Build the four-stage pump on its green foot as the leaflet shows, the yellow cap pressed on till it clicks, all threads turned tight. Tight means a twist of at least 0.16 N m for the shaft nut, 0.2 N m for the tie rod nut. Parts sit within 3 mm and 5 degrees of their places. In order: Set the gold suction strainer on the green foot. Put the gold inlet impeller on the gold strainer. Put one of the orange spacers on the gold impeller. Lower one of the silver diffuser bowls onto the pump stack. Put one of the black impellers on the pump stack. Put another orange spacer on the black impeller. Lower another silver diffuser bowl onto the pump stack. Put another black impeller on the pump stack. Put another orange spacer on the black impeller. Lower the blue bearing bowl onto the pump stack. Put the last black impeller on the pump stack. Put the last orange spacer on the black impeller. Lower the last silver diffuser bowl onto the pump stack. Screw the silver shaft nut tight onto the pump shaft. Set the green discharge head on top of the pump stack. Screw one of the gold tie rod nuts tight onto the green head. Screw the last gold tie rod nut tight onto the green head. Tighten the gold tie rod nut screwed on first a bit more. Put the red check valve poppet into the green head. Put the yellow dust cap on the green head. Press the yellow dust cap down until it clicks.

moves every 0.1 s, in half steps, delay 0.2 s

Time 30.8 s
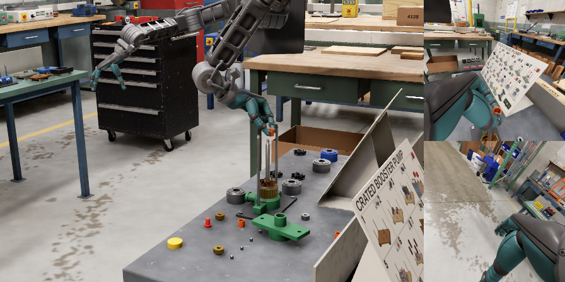C516 R396604801500600500400500497096t515488623i521606624m504606625r487607622e478550873 L537599623549580465442500419006t515471624i516444626m507455563r490458556e548491627

L500502500
hold
L500502500
L500512500
L500522500
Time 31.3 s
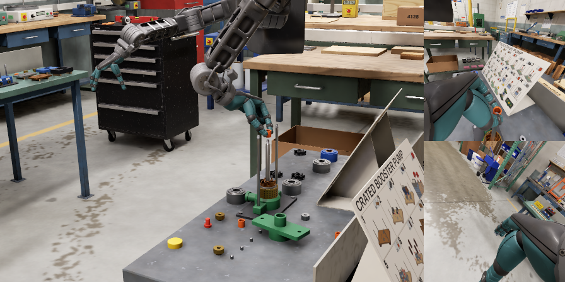C516 R396604801500600500400500497096t515488623i521606624m504606625r487607622e478550873 L536600624549580465442500419006t515471624i516444626m507455563r490458556e547493626

L502528502
L500530500
L500534500
L500542500
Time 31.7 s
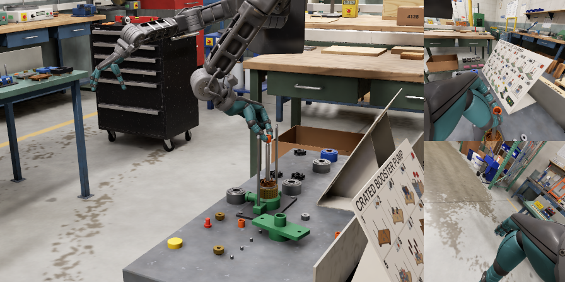C516 R396604801500600500400500497096t515488623i521606624m504606625r487607622e478550873 L536604624549580465442500419006t515471624i516444626m507455563r490458556e546496625

L500562500
L500580500
L500590502
L500586502500500500500
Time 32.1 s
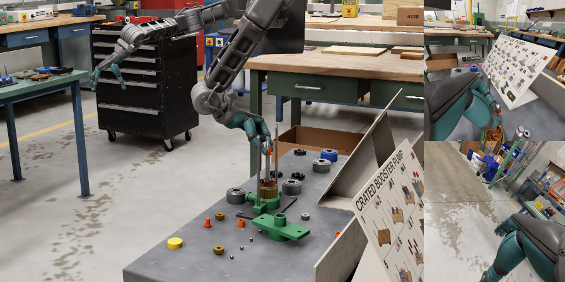C516 R396605801500600500400500497096t515488623i521606624m504606625r487607622e478550873 L536615624549580465442500419006t515471624i516444626m507455563r490458556e545504622

L500566500
L500542500
L500520500
hold
